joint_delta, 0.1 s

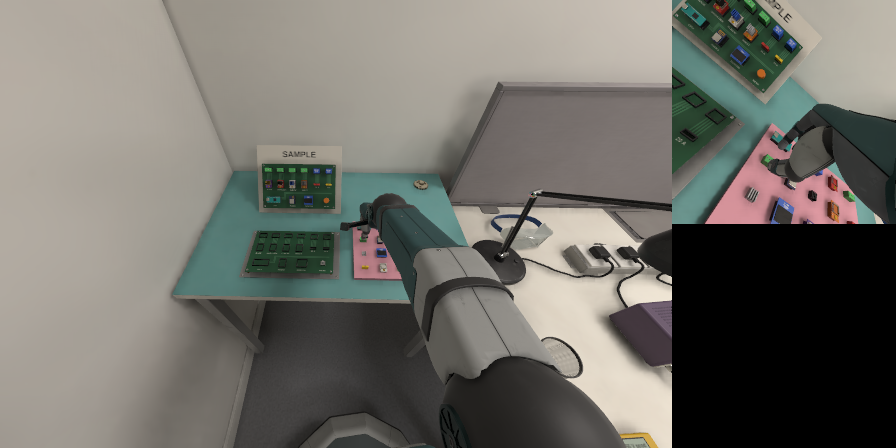R joints -87 36 81 26 6, 81 678 58, -6 1 -100, 14 99 0, 10, tips 15 29 124, 15 64 125, 6 44 74. Torso joints 477. Base. Head 83 49. Camera -51 250 605, 7 65 -76, 99 -11 0

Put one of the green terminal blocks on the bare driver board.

R500507505487500501t500500500i500501500m500500500 B500500500 E500500
